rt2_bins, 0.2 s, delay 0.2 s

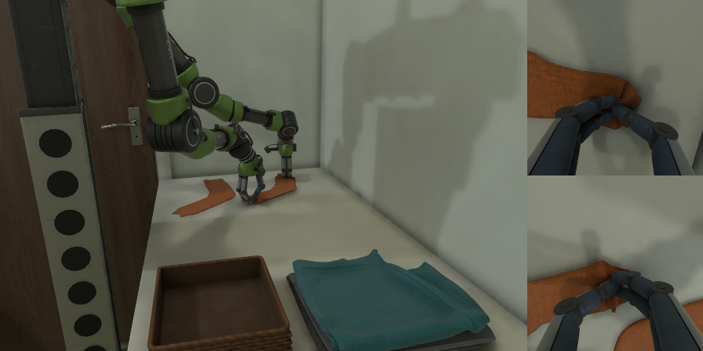R 413 118 14, 0 0 -100, -97 -23 0, 0, tips 0 -4 141, 12 5 143, -12 6 143. L 630 308 16, 0 1 -100, 33 94 0, 0, tips 0 5 141, 12 -6 143, -12 -7 144. Base. Camera -12 -1067 469, 35 89 -28, 93 -38 -3

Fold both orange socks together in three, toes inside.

0 128 128 127 128 128 128 255 128 130 127 128 127 127 128 128 127 128 128 128 128 128 128 255 128 128 128 128 128 128 128 128 128 128 128 128
